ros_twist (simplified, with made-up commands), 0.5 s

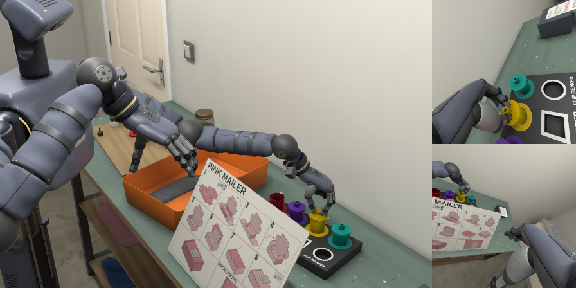R 459 -200 1321, 0 0 -100, 97 26 0, 96, tips 15 -12 123, 21 106 124, 4 106 125, -13 107 122, -28 104 102. L 762 221 988, 1 0 -100, -99 -12 -1, 6, tips 15 -36 124, 23 -58 125, 6 -57 125, -10 -43 56, -22 -42 51. Base. Camera 792 -974 1783, -24 86 -44, 96 26 -2

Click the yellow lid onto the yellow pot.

right_twist: {linear: {x: 0.000, y: 0.000, z: 0.000}, angular: {x: 0.00, y: 0.00, z: 0.00}}
right_gripper: {position: 0.096}
right_thumb: {thumb_x: 0.000, thumb_y: 0.000, thumb_z: 0.000}
right_index: {index_x: 0.000, index_y: 0.000, index_z: 0.000}
right_middle: {middle_x: 0.000, middle_y: 0.000, middle_z: 0.000}
right_ring: {ring_x: 0.000, ring_y: 0.000, ring_z: 0.000}
right_little: {little_x: 0.000, little_y: 0.000, little_z: 0.000}
left_twist: {linear: {x: 0.000, y: 0.000, z: -0.032}, angular: {x: 0.00, y: 0.00, z: 0.00}}
left_gripper: {position: 0.000}
left_thumb: {thumb_x: 0.002, thumb_y: -0.002, thumb_z: 0.000}
left_index: {index_x: 0.000, index_y: 0.000, index_z: 0.000}
left_middle: {middle_x: 0.000, middle_y: 0.000, middle_z: 0.000}
left_ring: {ring_x: 0.000, ring_y: 0.000, ring_z: 0.000}
left_little: {little_x: 0.000, little_y: 0.000, little_z: 0.000}
cmd_vel: {linear: {x: 0.000, y: 0.000}, angular: {z: 0.000}}
